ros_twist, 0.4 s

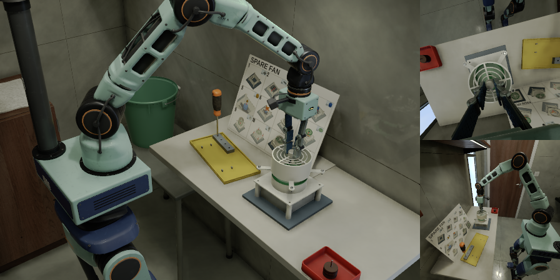R 506 -223 195, 0 0 -100, -3 100 0, 23. Base. Camera -381 -992 955, 51 67 -54, 80 -61 0

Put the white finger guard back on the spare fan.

twist: {linear: {x: 0.000, y: 0.001, z: -0.018}, angular: {x: 0.00, y: 0.00, z: 0.00}}
gripper: {position: 0.000}
cmd_vel: {linear: {x: 0.000, y: 0.000}, angular: {z: 0.000}}
